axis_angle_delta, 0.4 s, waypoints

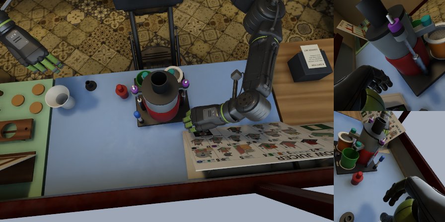R 361 -340 1012, 1 1 -100, 76 64 1, 21, tips 15 29 124, 24 65 125, 6 65 125, -10 40 66, -21 39 59. L 584 122 898, 1 0 -100, 12 99 0, 46, tips 15 -16 124, 21 -78 125, 4 -77 126, -13 -78 122, -28 -80 109. Base. Camera 722 1 1513, -29 2 -96, 13 99 -2

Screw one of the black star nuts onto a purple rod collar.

right position: 0.0 0.0 0.0; gripper: 2.1; index: 0.0 0.1 0.0; middle: 0.0 0.0 0.0; ring: 0.0 0.0 0.0; little: 0.0 0.0 0.0
left position: -1.7 4.1 -8.1; rotation: 0.01 0.03 -1.00 15.8; gripper: 4.7; thumb: 0.0 0.1 0.0; index: 0.0 0.0 0.0; middle: 0.0 0.0 0.0; ring: 0.0 0.0 0.0; little: 0.0 0.0 0.0
base: 0.0 0.0 0.0
